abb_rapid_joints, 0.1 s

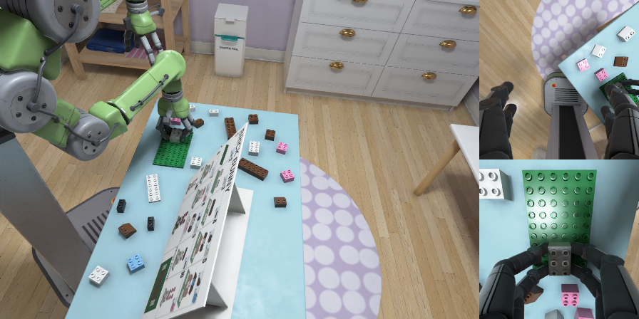R joints -14 -49 65 82 138 122 22, 320 -127 748, -1 -1 -100, -64 77 0, 25, tips 19 -19 146, 18 21 146, -18 21 146, -18 -20 146. L joints -22 -41 92 67 106 164 -142, 377 86 909, 0 0 -100, 0 -100 0, 126, tips 18 74 147, 18 -74 147, -18 -74 147, -18 74 147. Torso joints 665. Base. Camera -110 -769 1498, 50 43 -75, 70 -71 7
T_ROB_R: MoveAbsJ [-14.3,-49.0,64.5,81.8,138.1,122.2,22.0], vmax, fine, tool0;
T_ROB_R: g_MoveTo 24.6;
T_ROB_R: Set_thumb [18.6,-19.2,145.9];
T_ROB_R: Set_index [18.4,21.5,146.2];
T_ROB_R: Set_middle [-18.4,20.7,146.0];
T_ROB_R: Set_ring [-18.4,-20.1,145.8];
T_ROB_L: MoveAbsJ [-21.7,-41.2,92.0,66.6,105.7,163.7,-142.4], vmax, fine, tool0;
T_ROB_L: g_MoveTo 126.1;
T_ROB_L: Set_thumb [18.4,74.0,146.6];
T_ROB_L: Set_index [18.4,-74.1,146.5];
T_ROB_L: Set_middle [-18.4,-74.1,146.5];
T_ROB_L: Set_ring [-18.4,74.1,146.5];
Set_torso [664.5];
Set_base [0.0,0.0,0.0];

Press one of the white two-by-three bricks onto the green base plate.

T_ROB_R: MoveAbsJ [-14.6,-49.2,64.3,82.1,138.2,122.1,22.5], vmax, fine, tool0;
T_ROB_R: g_MoveTo 9.9;
T_ROB_R: Set_thumb [18.6,9.7,130.9];
T_ROB_R: Set_index [18.4,-18.6,123.3];
T_ROB_R: Set_middle [-18.4,-18.3,124.0];
T_ROB_R: Set_ring [-18.4,17.8,124.8];
Set_base [-0.1,0.1,0.0];
